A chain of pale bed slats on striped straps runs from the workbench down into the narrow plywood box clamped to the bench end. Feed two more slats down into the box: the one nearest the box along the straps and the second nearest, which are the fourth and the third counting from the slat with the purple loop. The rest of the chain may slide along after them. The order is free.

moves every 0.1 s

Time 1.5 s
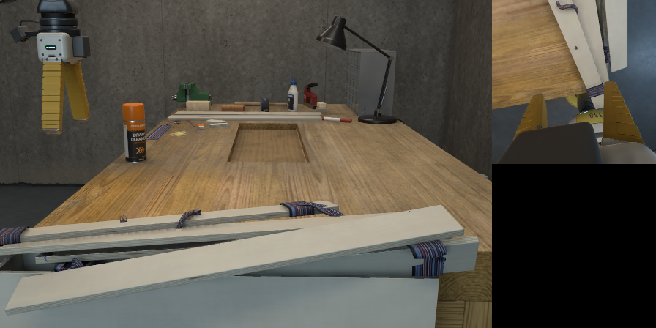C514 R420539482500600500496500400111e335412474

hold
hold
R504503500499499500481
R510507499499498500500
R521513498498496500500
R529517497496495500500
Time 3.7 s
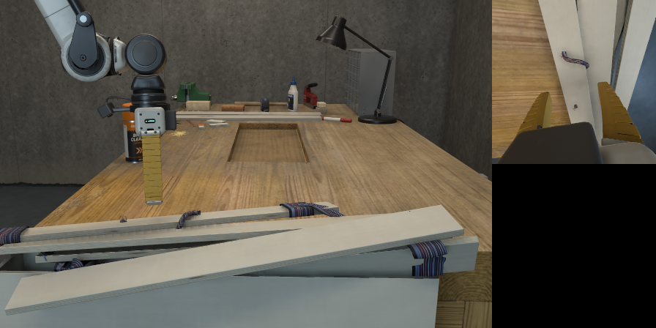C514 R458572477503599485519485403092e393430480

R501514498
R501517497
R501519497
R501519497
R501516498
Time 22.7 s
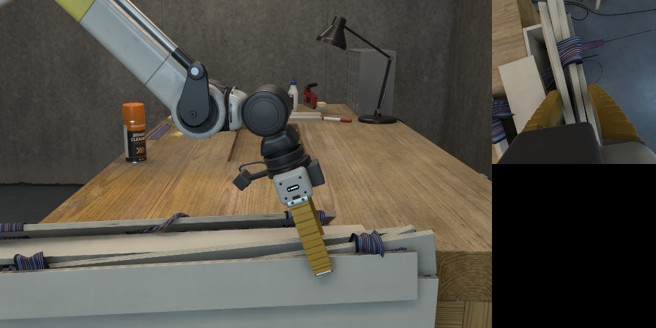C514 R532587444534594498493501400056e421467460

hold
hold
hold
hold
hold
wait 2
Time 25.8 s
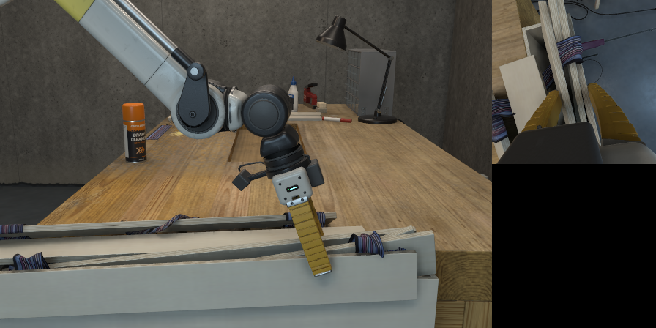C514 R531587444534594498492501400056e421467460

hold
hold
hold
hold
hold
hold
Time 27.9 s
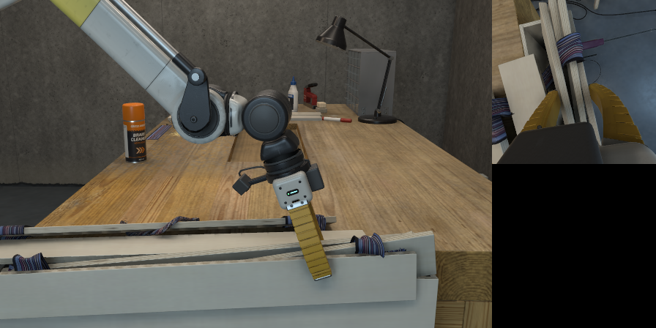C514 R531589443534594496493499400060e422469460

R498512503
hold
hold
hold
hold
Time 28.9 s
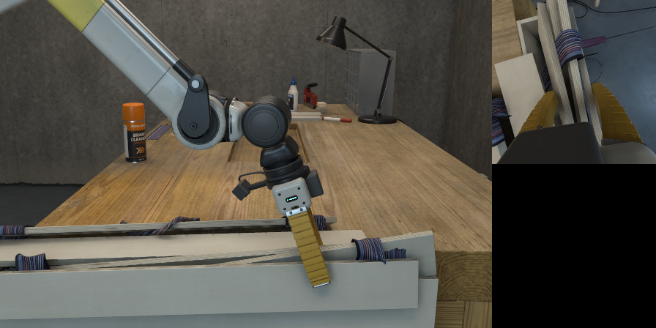C514 R531592444534594497492500400070e423471460

hold
hold
hold
R500501500500500501520
hold
hold
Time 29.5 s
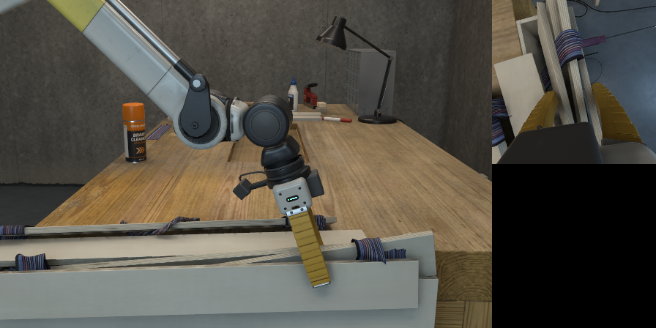C514 R531592444533594497492500400070e423471460

hold
hold
hold
hold
hold
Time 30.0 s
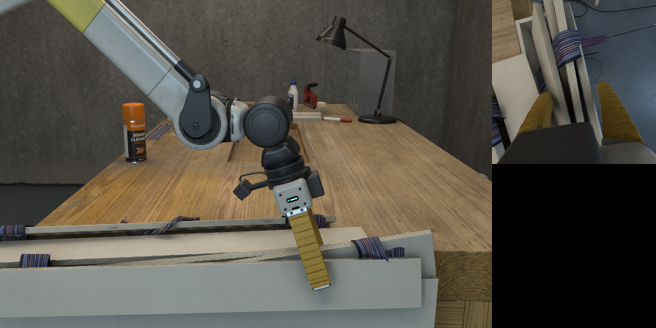C514 R531592444533594497492500400089e423471460

hold
hold
hold
hold
hold
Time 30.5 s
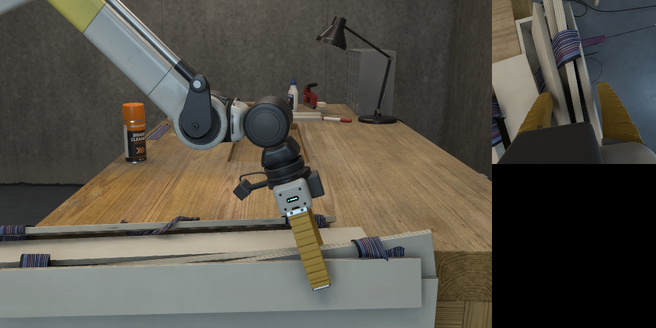C514 R531592444533594497492500400089e423471460

hold
hold
hold
hold
hold
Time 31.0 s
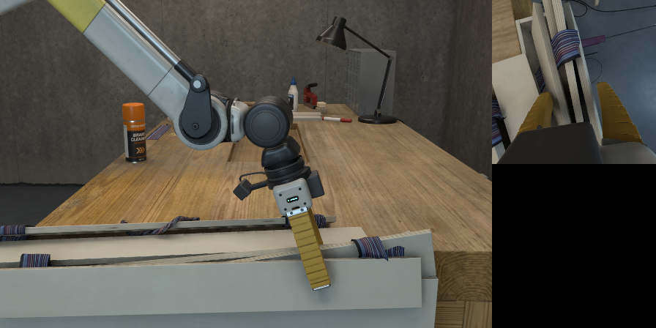C514 R531592444533594497492500400090e423471460

hold
R499495500
R498488500
R497479500
R498474499501500500460
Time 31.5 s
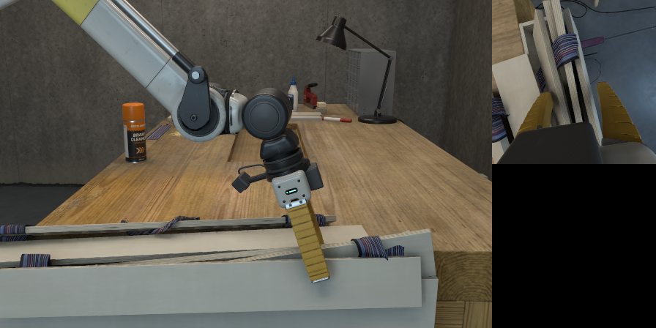C514 R531587444533594497492499400089e422468460

R503478499502500502460
R508486498502500503460
R512492498502500504500
R512494497503500503460
R512495497503500503475
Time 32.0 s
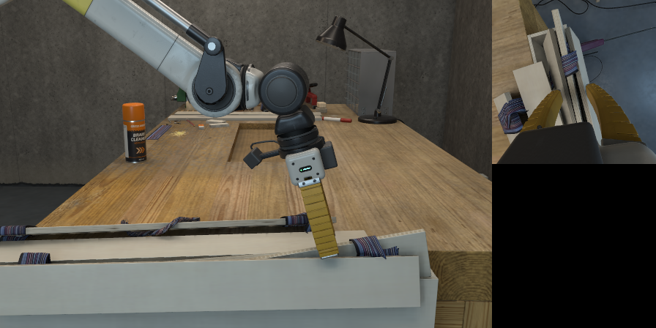C514 R534580443528596501492503400050e422468459

R510496498502500503500
R506497500
R502499500
hold
hold
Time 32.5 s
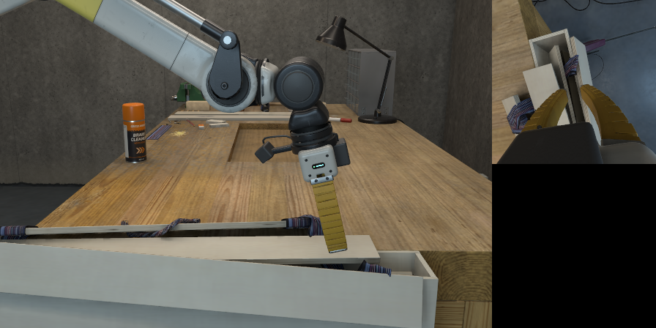C514 R537578443525597503492505400028e423472459

hold
hold
hold
hold
hold
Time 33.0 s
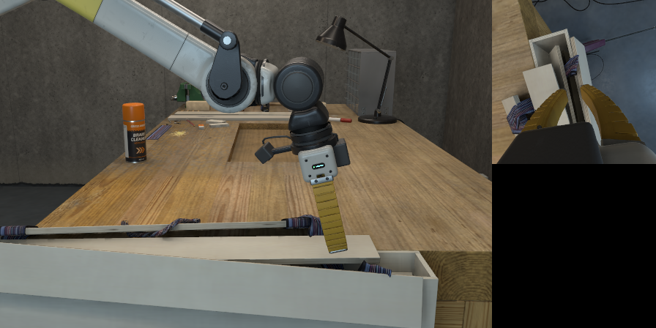C514 R537578443525597502492505400028e423472459

hold
hold
hold
hold
hold
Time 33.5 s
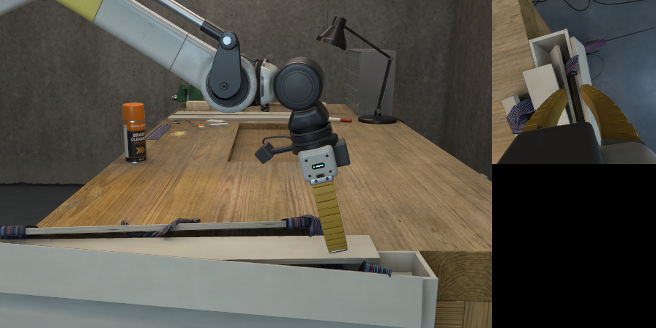C514 R537578443525597502492505400028e423472459

hold
hold
hold
hold
hold
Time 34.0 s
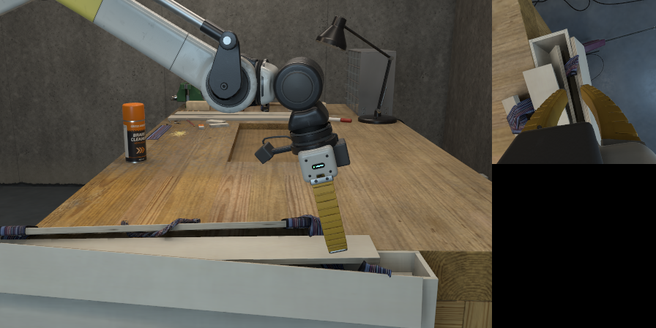C514 R537578443525597502492505400028e423472459

R495499499499500501540
R487497497498499502540
R476493495496499503540
R465491493494500505540
R457491492493500506540
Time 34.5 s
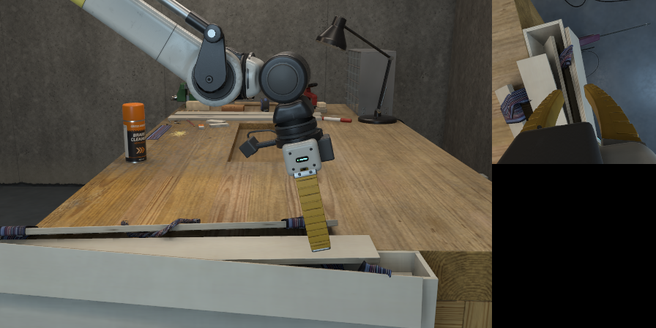C514 R528576441521598497493499400056e420464459

R453492491492499506540
R451494491492499507540
R450497492492500507540
R451500493493500506523
R450500493493500506500
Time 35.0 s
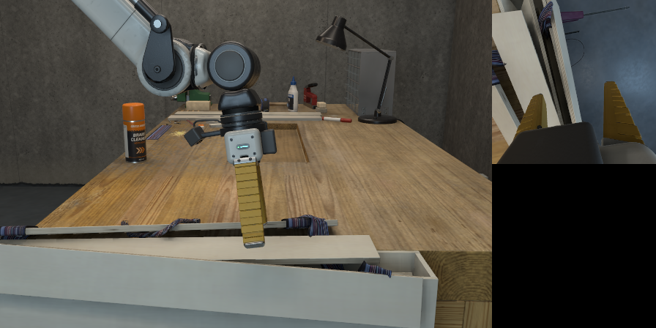C514 R503574437512598485494485401111e410449461

R450500493493500506500
R450501493493499507500
R450502493493499507500
R450503493493500506500
R455507495495500505500
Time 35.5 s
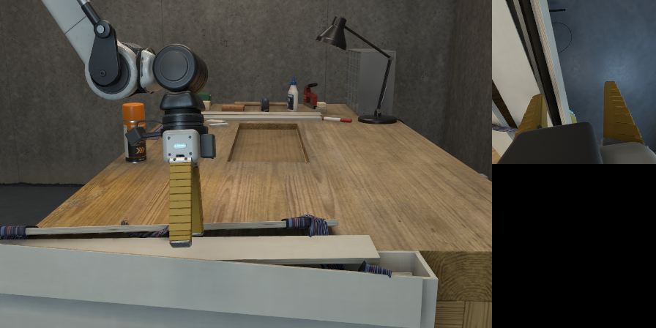C514 R477574433504596473497473404111e403440463

R464512496496500504500
R476514497
R486512499
R494507500
hold
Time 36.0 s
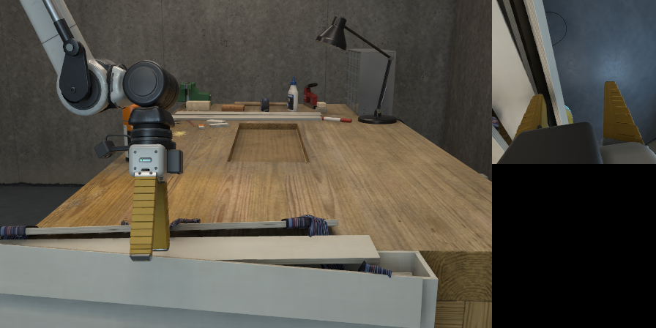C514 R465580432501595469498469405111e403440463

hold
R501505500500500501500
R501512500
R501518500
R500520501500501501500
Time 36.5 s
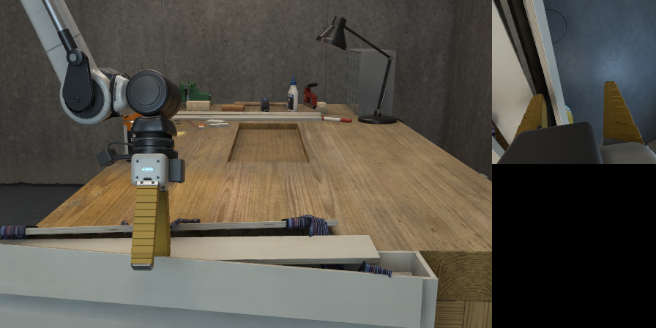C514 R465584432500595469498469405111e406443462

R500518504
R500515510
R500508516
R501503523
R501501527
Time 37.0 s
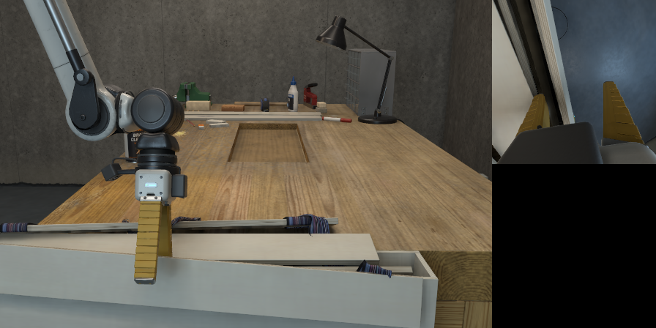C514 R465590436499595469498469405109e411448465

R501500529
R501500527
R502502525
R502504522
hold
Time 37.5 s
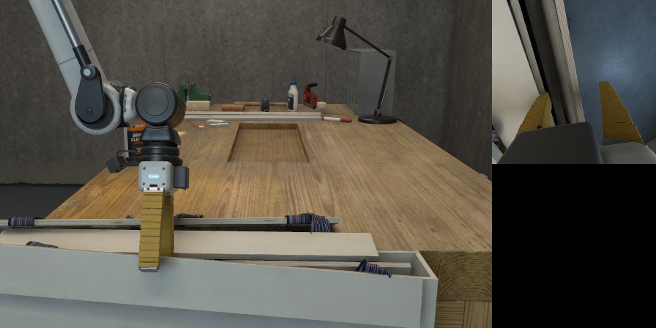C514 R465589443499595469497469405092e410447468

hold
hold
hold
R506503511500499501472
R511501507
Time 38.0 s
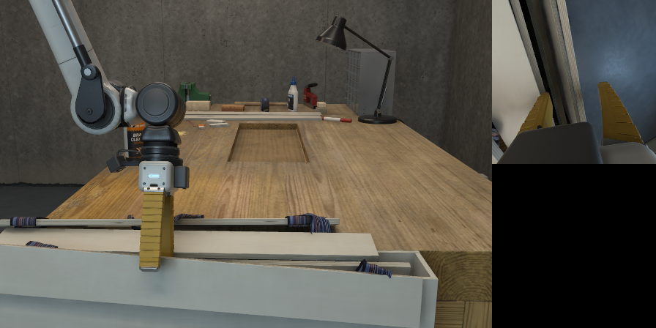C514 R465589443498595469497469405095e410447468

R522498501502500500500
R533498497505501501500
R540500496508504502500
R537500496511505502500
R527501497510504501500
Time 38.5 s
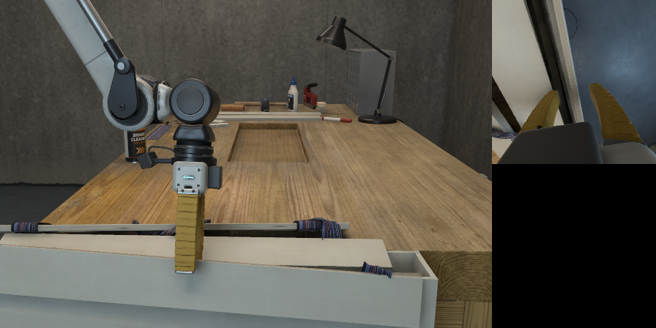C514 R480588441495598480496480402062e413451464

R518501499507503500500
R508500499
hold
hold
hold
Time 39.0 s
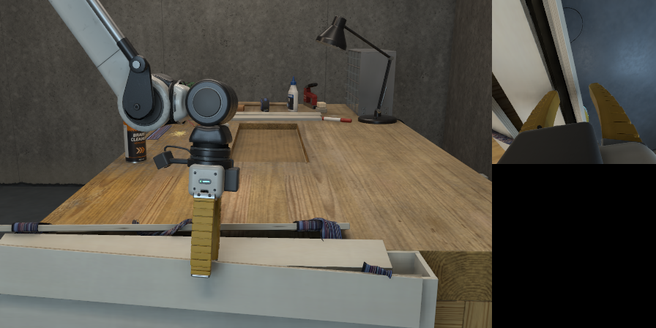C514 R485588441495599486493486401062e414453462

R500502500500500500472
R499504499
R499507499
R499508499
R500507499
